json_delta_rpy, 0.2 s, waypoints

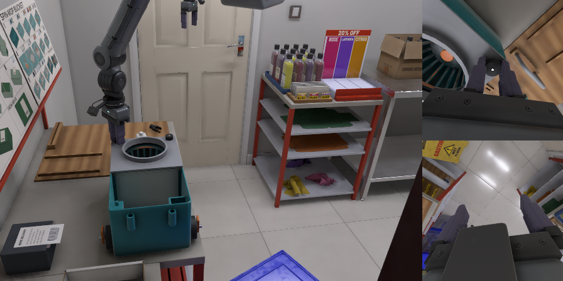R 501 -329 388, 0 0 -100, 0 -100 0, 94. L 204 608 191, 0 0 -100, 96 -28 0, 26. Base. Camera -586 1430 795, 41 -78 -48, -88 -48 4

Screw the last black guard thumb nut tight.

{"right": {"position": {"x": 0.2, "y": 0.0, "z": 0.1}}, "left": {"position": {"x": 0.0, "y": 0.0, "z": 0.1}, "rotation": {"roll": 0.0, "pitch": 0.5, "yaw": -25.2}, "grip": 0.16}, "base": {"forward": 0.0, "left": 0.2, "turn_left": 0.0}}
